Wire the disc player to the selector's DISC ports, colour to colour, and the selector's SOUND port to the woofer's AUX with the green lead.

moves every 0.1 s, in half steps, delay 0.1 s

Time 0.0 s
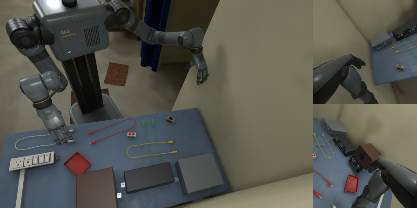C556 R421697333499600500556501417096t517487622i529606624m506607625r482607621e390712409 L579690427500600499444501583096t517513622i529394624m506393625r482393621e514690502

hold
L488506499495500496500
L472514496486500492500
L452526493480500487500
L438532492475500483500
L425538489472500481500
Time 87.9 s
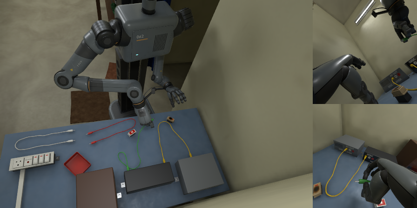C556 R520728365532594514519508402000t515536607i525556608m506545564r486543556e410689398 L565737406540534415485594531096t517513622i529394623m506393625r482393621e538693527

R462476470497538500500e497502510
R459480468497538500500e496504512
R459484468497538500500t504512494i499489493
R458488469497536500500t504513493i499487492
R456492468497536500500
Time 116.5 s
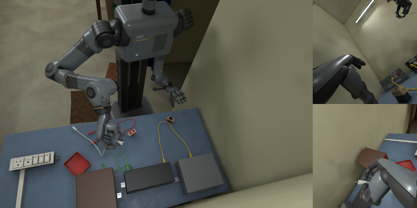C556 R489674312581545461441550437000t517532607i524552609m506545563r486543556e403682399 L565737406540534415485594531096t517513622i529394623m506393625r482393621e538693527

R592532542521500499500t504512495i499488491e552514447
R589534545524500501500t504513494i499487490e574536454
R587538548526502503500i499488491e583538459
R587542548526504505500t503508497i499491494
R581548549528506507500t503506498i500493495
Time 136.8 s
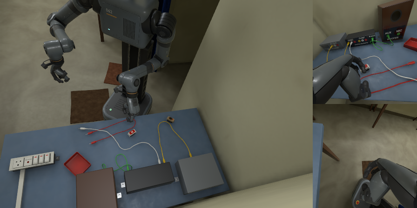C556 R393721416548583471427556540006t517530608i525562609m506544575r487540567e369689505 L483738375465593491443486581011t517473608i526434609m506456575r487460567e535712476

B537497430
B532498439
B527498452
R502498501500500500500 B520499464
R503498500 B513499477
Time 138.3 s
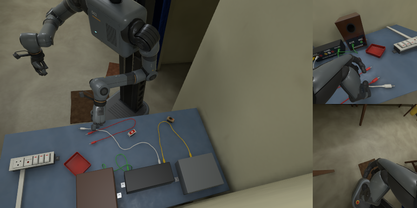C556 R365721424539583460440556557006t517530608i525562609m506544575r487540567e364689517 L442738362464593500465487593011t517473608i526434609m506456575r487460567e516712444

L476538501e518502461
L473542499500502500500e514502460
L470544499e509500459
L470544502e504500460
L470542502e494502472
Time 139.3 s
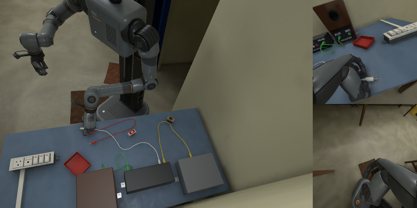C556 R365721425539583460440556557006t517530608i525562609m506544575r487540567e364689517 L427760363464593501467487593011t517473608i526434609m506456575r487460567e517713427

L494522501
L498522503
hold
Lm500499500
hold
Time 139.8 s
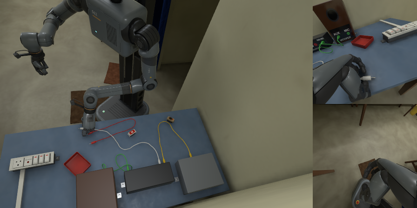C556 R366721425539583460440556557006t517530608i525562609m506544575r487540567e364689517 L426761362465594498466489594011t517473608i526434609m506457575r487460567e516713425

hold
L502514504t500497499i500502500
L503508505t500495499i500505500
L505506504t500496500
Li500505500
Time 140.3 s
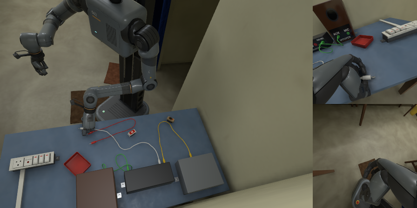C556 R365721425539583460440556557006t517530608i525562609m506544575r487540567e364689517 L426761363465594499467488594007t517470607i525437609m506456575r487460567e516713426

Lt500499500i500505500
R501500498 Lt500499500i500505500
Lt500498500i500505500
L504506501t500497500i500505500
L504500501t500496500i500505500
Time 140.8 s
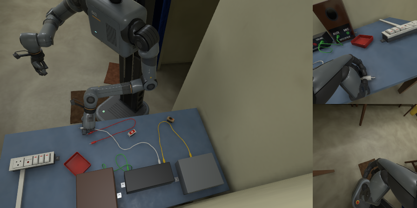C556 R365721424539583460440556557006t517530608i525562609m506544575r487540567e364689517 L426761363465594500467488594001t517467608i525444609m506456575r487460567e516713426

L504492501t500498498i500503498
L500482500t501492495i499507494m500500497r500500497
L500474500t502489494i500509492
L500468500t501493497i499506496r500500497
L500466500m500500497r500500497
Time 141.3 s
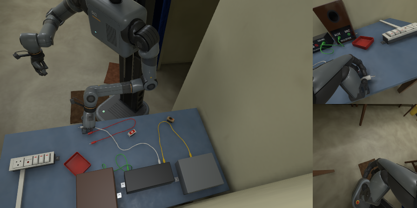C556 R365721424539583460440556557006t517530608i525562609m506544575r487540567e364689517 L426757363464593501467487593000t517467607i525445609m506456572r487460564e517713426

L500476500m500500497r500500497
L500492500m500500497r500500497
Lm500500497r500500497
hold
L498494499t501494498m500500497r500499497
L495468496499498504500e501500493
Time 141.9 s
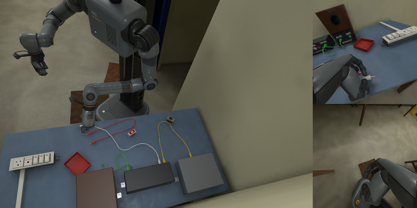C556 R365721424539583460440556557006t517530608i525562609m506544575r487540567e364689517 L426753363464593501467486593000t517467607i525445609m506456568r487460559e516713426

L493438492498496509500m500500497
L495414491497494510500r500499499
L494400488496494512500
L500394484494492513500e487500484
L507394478493488512500m500499499r500499499e489498471
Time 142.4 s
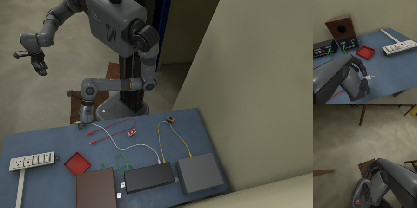C556 R365721424539583460440556557006t517530608i525562609m506544575r487540567e364689517 L425736361457590498465486592000t517467607i525445609m506456564r487458557e514713426

R500500500 L519400472491484511500e490498474
L532406466490480510500t502492497i500508495e489498481
L547416460488478509500t501494498i499506496e492498484
L556422455488476506500t501493497i499508495e497498485
L567432451486472504500t501491496i499509494e500498484
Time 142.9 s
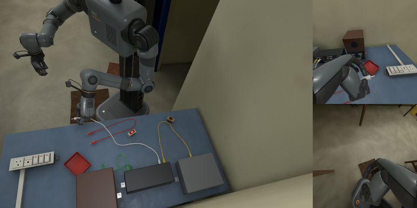C556 R365721424539583460440556557006t517530608i525562609m506544575r487540567e364689517 L431709353450585483452489587000t517467607i525445609m506455563r486457556e512713420

L572440447488470503500t502489495i499510493e502496484
L575448447488470503500t502488494i499512492e504496482
L576450448488468503500t503486493i499513491e504496482
L580454451489466504500e502498481
L582458450491464505500t503484493i499515490e499496482
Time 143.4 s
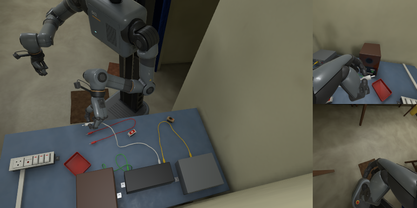C556 R365721424539583460440556557006t517530608i525562609m506544575r487540567e364689517 L451693338454580460431496572000t517467607i525445609m506455563r486457556e512712415

L580462453492464507500e496496482
L576466455493464509500e483498489
L574470461491464511500e477500490
L570472466493464512500t503486493i499514490e483498486
L569474468493464512500t503485492i499516489
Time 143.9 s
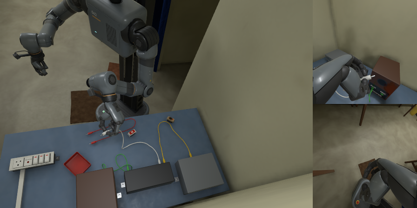C556 R365721424539583460440556557006t517530608i525562609m506544575r487540567e364689517 L472683325464573441411494546000t517466608i525445609m506455563r486457556e509711412

L568478469493464512500t502487493i499514491
L568480472492464514500t502489494i499512492
L568480475490464513500t501493497i499509495
L569482478491466511500i499508495e499494482
L572484480490466510500i499509494e505494481
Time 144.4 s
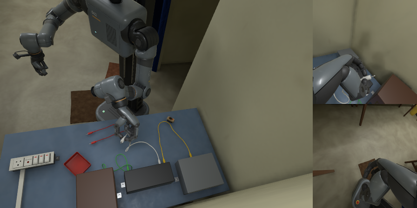C556 R365721424539583460440556557006t517530608i525562609m506544575r487540567e364689517 L491677317477564427403484516000t517466608i525445610m506455563r486457556e506710407

L575486483490464510500i499508495e504496485
L578490488488464509500e497496490
L585494496489464507500e494500498
L589502506492464504500e503502502
L592514519497464500500t502491496i499509494e516502512
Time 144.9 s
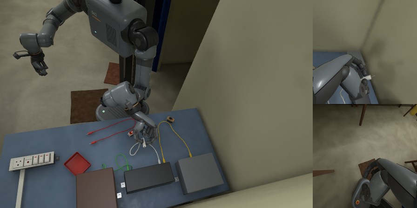C556 R365721424539583460440556557006t517530608i525562609m506544575r487540567e364689517 L513673313497556417404475486000t517466608i525445610m506455563r486457556e506709404

L595524529502468497500t502492496e524506521
L593536537508472496500t501493497i499508495e528508529
L586546540512476494500e528508535
L580554540516478492500e526508541
L576560542517478491500e525508543
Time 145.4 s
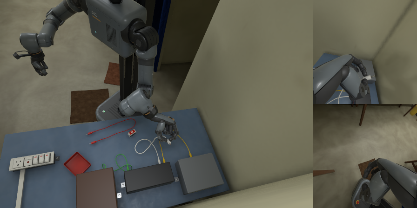C556 R365721424539583460440556557006t517530608i525562609m506544575r487540567e364689517 L538681321521559422411478459000t517466608i525445610m506455563r486457556e512711410

L573564542519480492500t502493497e524506544
L569568542521484493500e523504546
L562574541523486493500e521502544
L559578541525486491500e519502543
L553582536526488490500e516502541
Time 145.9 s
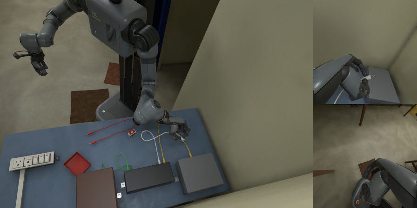C556 R365721424539583460440556557006t517530608i525562609m506544575r487540567e364689517 L558699332538569438418493443000t517467608i525445610m506455563r486457556e518712423

L545588533526492490500e513500536
L538594530527492488500e511500529
L531598529530494488500e508498519
L523600523530494488500e504498511
L517602521527496488500e503500502
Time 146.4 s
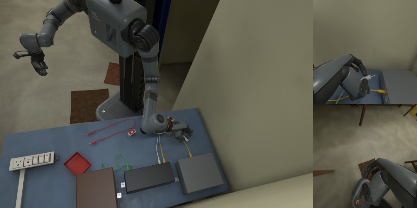C556 R365721424539583460440556557006t517530608i525562609m506544575r487540567e364689517 L570724342550577461424517437000t517467608i525445610m506455563r486457556e521712431

L510596516527496488500e501500496
L506584515524498489500t501492496i499509494
L503568510517498491500t501491496i499510493
L502552507515500494500t501493497i499508495
L500528500t502492496i500509494
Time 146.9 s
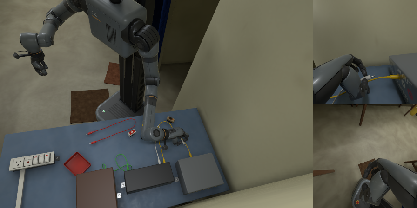C556 R365721424539583460440556557006t517530608i525562609m506544575r487540567e364689517 L573748347559578481429539441000t517466608i525445610m506455563r486457556e521712429

L501510496t501493497i499508495
L502500494500500500500
hold
Lt502493497
L498500499
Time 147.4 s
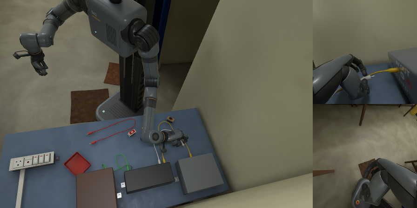C556 R365721424539583460440556557006t517530608i525562609m506544575r487540567e364689517 L574752346560578484430542443000t517467608i525445610m506455563r486457556e521712427

hold
L500500500
hold
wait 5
L500496490503506502500
L500492477508510503500
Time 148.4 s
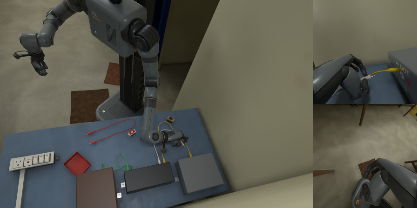C556 R365721424539583460440556557006t517530608i525562609m506544575r487540567e364689517 L574752346560578483430542443000t517467608i525445610m506455563r486457556e521712427

L503492467510514503500
L504492462512518501500
L505494461510518503500
L506496464509514502500
L505498468
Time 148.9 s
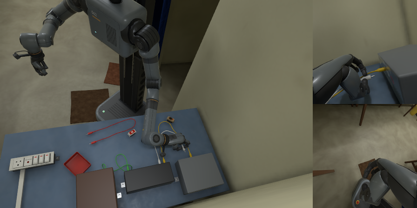C556 R365721424539583460440556557006t517530608i525562609m506544575r487540567e364689517 L574750338556581483422545456000t517467608i525445610m506455563r486457556e524711423

L505498474
L504498482
L503498487
hold
hold
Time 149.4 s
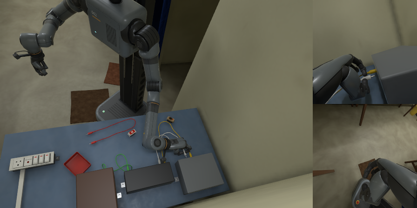C556 R365721424539583460440556557006t517530608i525562609m506544575r487540567e364689517 L575750331556581483421546460000t517467608i525445610m506455563r486457556e524710418

hold
L501500498
L504498495
L504498495
L502500494
L502500494
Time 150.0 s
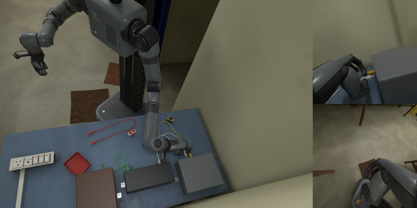C556 R365721424539583460440556557006t517530608i525562609m506544575r487540567e364689517 L576750330556581483421546460000t517467608i525445610m506455563r486457556e524710417

hold
L501500496
L501500496
Li499509494
Lt501493497
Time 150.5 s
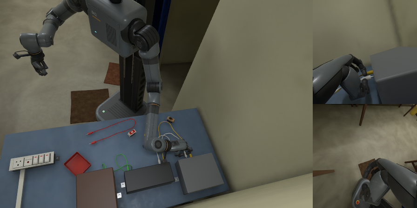C556 R365721424539583460440556557006t517530608i525562609m506544575r487540567e364689517 L576750329556581483421545460000t517467608i525445610m506455563r486457556e524710416

hold
hold
hold
L501500496494490498500
L500500490487480497500t502491496i499510493
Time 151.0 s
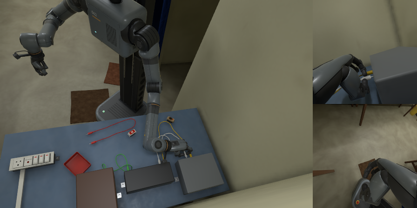C556 R365721424539583460440556557006t517530608i525562609m506544575r487540567e364689517 L576750329556581483421546460000t517467608i525445609m506455563r486457556e524710416

L500500487482476496500
L500502487482476496500t504488494i499512491
L500502487487480497500t504486493i499514490
L500500487491486498500t505484492i499516489
L501498488492490497500t506482491i499517487
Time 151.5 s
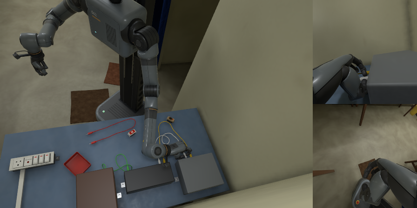C556 R365721424539583460440556557006t517530608i525562609m506544575r487540567e364689517 L576750327561578484432541440000t516467608i525445609m506455563r486457556e520708406

L501500488494492498500t506480489i499519485
L500500490496494499500t506479488i498520484
L500498490
L502498491t507480489
hold
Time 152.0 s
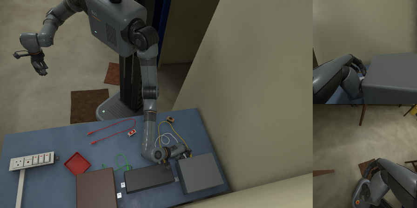C556 R365721425539583460440556557006t517530608i525562609m506544575r487540567e364689517 L576751325563576485436539434000t514466607i525445610m506455563r486457556e519706402

hold
L502496491506496502500
L500494490509492505500
L499496489502490501500
L498500486491490498500
